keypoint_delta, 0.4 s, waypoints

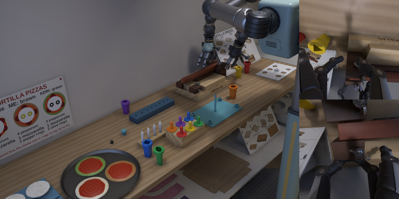R 341 831 2048, 0 100 1, -74 1 -67, 10, tips 0 -15 144, 23 82 144, 0 13 147, -23 87 141. L 465 828 1943, -21 95 24, -75 0 -67, 28, tips 0 24 145, 23 -103 129, 0 -22 147, -23 -102 129. Base. Camera 949, -4 47 88, 100 8 0

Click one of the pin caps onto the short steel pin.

R499499501503500504496500498t500498500i500501499m500501500r500498501 L500500500503500504496500498t500500500i500500500m500501500r500500500 B500500500
